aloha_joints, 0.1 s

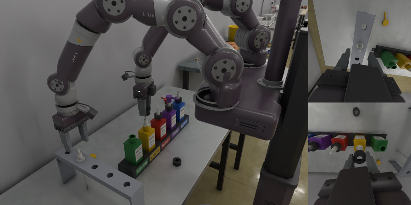R joints -47 36 30 77 0 37 -145, 364 135 237, 0 0 -100, -22 98 0, 37. L joints 32 39 26 80 0 35 -31, 439 422 230, 0 0 -100, 1 -100 0, 56. Torso joints 855. Base. Camera -121 768 688, 50 -73 -46, -83 -56 -3
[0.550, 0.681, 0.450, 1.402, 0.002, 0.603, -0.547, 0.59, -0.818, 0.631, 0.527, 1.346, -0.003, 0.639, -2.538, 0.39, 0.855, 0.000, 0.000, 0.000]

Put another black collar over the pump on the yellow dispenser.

[0.550, 0.682, 0.450, 1.402, 0.002, 0.603, -0.547, 0.59, -0.820, 0.664, 0.536, 1.330, -0.004, 0.610, -2.536, 0.28, 0.855, 0.000, 0.000, 0.000]
